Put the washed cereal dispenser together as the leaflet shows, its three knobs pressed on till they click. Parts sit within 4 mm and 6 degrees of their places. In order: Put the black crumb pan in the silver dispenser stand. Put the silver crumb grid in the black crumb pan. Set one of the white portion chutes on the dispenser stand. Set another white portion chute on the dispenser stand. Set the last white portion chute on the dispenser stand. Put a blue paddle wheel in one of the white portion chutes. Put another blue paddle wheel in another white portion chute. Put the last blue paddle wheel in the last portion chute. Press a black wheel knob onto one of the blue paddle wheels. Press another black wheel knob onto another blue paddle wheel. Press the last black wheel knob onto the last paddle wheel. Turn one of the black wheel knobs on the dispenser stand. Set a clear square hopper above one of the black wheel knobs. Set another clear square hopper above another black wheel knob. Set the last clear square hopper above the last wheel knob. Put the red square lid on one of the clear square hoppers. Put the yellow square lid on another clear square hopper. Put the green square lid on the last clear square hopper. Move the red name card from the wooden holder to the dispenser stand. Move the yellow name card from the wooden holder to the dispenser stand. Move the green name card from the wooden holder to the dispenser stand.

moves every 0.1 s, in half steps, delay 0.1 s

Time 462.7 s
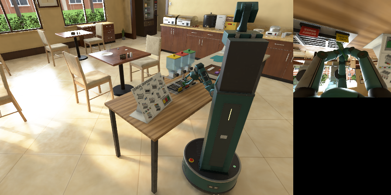C530 R594683640448580529425473439000t500494651i510506652m495503652e642675572

R563506546511466449500
R564510552510468447500
R567516558508470444500
R569520564507472442500
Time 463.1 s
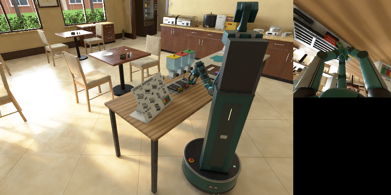C530 R609685651476594524440505420000t500494651i510506652m495503652e640673578

R568524571507476442500
R566528575507478442500
R560532576506482445500
R548534576508486451500
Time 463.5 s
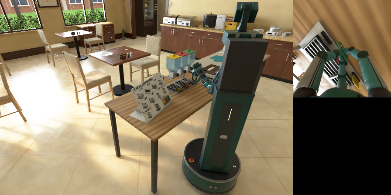C530 R625691666513595527464530412000t500494651i510506652m495503652e639672583

R526528566508492463500
R502522555505496478500
R482516544504498491500
R469512537
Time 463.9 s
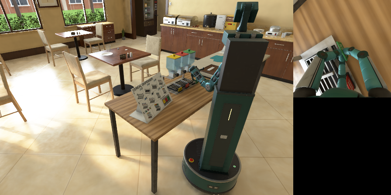C530 R630696680534589531477540411000t500494651i510506652m495503652e636669589

R469508530
R477506523
R487504513
R494502506
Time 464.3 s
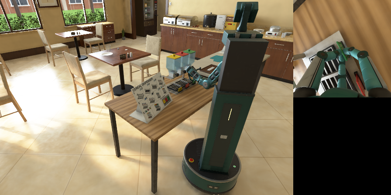C530 R625698687535588531477540411000t500494651i510506652m495503652e632665595

hold
hold
hold
R500500500499500498500
R498502501498502497500
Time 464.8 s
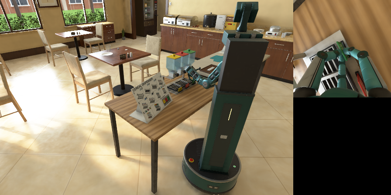C530 R624698687534588531477540411000t500494651i510506652m495503652e632665596

R496504500497504495500
R496508500
R498510501499502498500
R500510500
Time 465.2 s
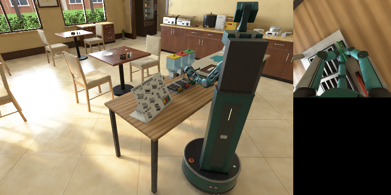C530 R624700687538588529477539411000t500494651i510506652m495503652e630664597

R500512500
R500512500
R500512500
R500510500
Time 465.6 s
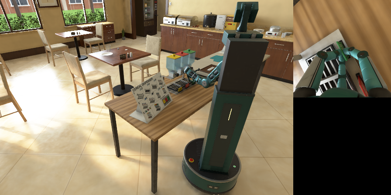C530 R624702687538588529476539411000t500494651i510506652m495503651e630664598

hold
hold
R500502500t500518488i473484479m524486480
R499500498t500508494i484491489m513493490
Rt500494500i499499498m497502499
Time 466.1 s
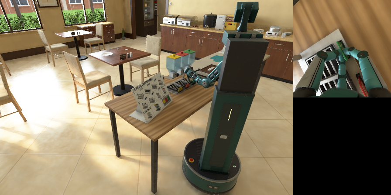C530 R624702687538588529476540411000t500494651i510506652m495503651e630664597

R500500500t500489502i506503500m490506501
Rt500488502i506504500m489506501
Ri506503501m489506502
Rt500498501i502501501m496502501
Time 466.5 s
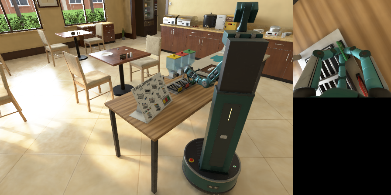C530 R624702687538588529476539411015t500483652i514508652m487507652e630664597

Rt500501500
Rt500501500m501499500
hold
R500496500t500497500i502501500m499501500
R500486500t500492500i507504500m493504500
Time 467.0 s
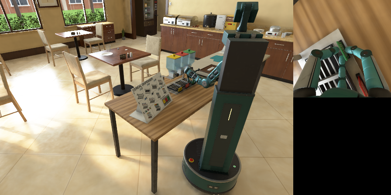C530 R624702687538588529476539411021t500481653i516509653m483510653e630664597

R500472500t500487500i512507500m489507500
R502460499t500484500i515508500m486508500
R504454495t500483500i516509500m484509500
R519464481498500504500t500483500i516509500m484509500
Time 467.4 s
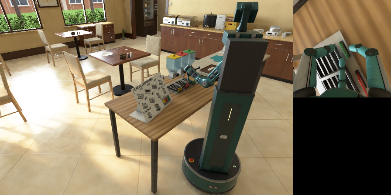C530 R624695687538588529476540411051t500465653i529517653m471517653e630663598

R536478467495502510500t500487500i512507500m488507500
R554486451489502513500
R564486440486500515500
R564484436484500516500
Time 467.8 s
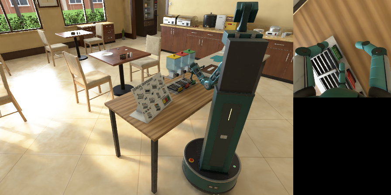C530 R633690678530592524473533409082t500450653i543525653m458525653e635667594

R558480437486498515500
R540486455490498511500
R524496474494500506500
R512500488495500503500
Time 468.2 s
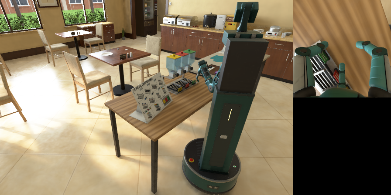C530 R643687666520596517472522407083t500450653i543525653m457525653e643671587

R507500496
hold
hold
hold
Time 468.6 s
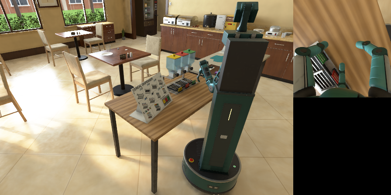C530 R644687665519597515471521406083t500450653i543525653m457525653e644671587

hold
hold
hold
hold
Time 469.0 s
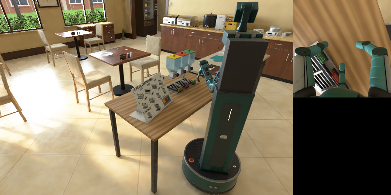C530 R644687665519597515471520406083t500450653i543525653m457525653e644671587

hold
hold
hold
hold
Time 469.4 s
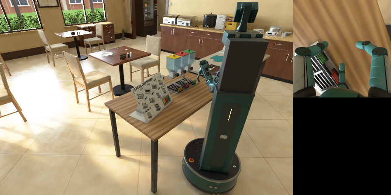C530 R644687665519597515471521406083t500450653i543525653m457525653e644671587

done
